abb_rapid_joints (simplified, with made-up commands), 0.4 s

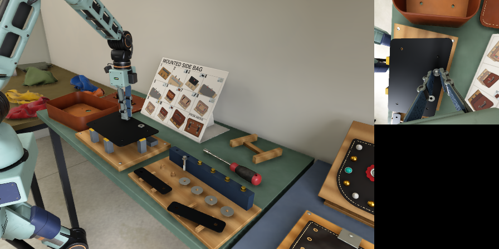R joints 4 26 43 108 -22 54 -91, 421 227 98, 0 0 -100, 65 76 0, 20. Torso joints 320. Base. Camera 276 -727 477, 36 84 -41, 92 -39 2
MoveAbsJ [4.4,25.8,42.8,108.4,-21.6,54.1,-90.7], v10, fine, tool0;
g_MoveTo 19.6;
Set_torso [319.7];
Set_base [0.0,0.0,0.0];

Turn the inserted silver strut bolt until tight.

MoveAbsJ [12.4,30.0,54.1,108.5,-29.2,56.4,-134.6], v150, fine, tool0;
Set_base [0.0,-0.2,0.0];
